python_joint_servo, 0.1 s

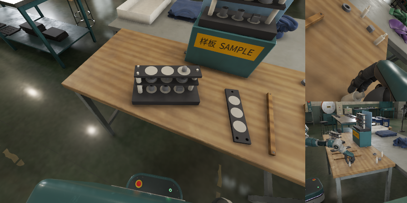R joints 122 105 -118 59 101 -58 -35, 325 -749 38, -2 1 -100, 97 -25 -2, 15, tips 15 30 124, 24 59 126, 6 61 125, -10 40 66, -21 39 59. Torso joints 615. Base. Camera 120 5 504, 54 10 -83, 17 -99 -1
arm.servo_j([2.133, 1.833, -2.063, 1.033, 1.767, -1.006, -0.609])
arm.gripper.move(0.015)
arm.move_thumb(0.015, 0.030, 0.124)
arm.move_index(0.024, 0.059, 0.126)
arm.move_middle(0.006, 0.061, 0.125)
arm.move_ring(-0.010, 0.040, 0.066)
arm.move_little(-0.021, 0.039, 0.059)
torso.move(0.615)
base.move(0.000, 0.000, 0.000)

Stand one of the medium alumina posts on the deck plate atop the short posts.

arm.gripper.move(0.000)
arm.move_thumb(0.016, 0.043, 0.121)
arm.move_index(0.023, 0.056, 0.124)
arm.move_middle(0.006, 0.054, 0.123)
arm.move_ring(-0.010, 0.040, 0.063)
arm.move_little(-0.020, 0.039, 0.057)
